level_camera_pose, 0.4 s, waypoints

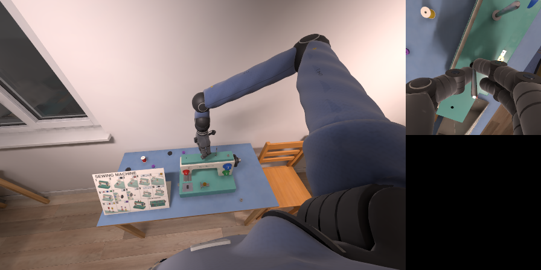R -2 684 523, 0 100 1, 44 1 -90, 2, tips 0 -10 176, 15 9 176, -15 21 178. Base. Head -20 45. Camera 1744, 0 71 70, 100 0 0
R499671381500600501544501410002t500500500i500500500m500500500 B500500500 E500500

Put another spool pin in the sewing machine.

R499673381500600501544501410000t500504499i500493497
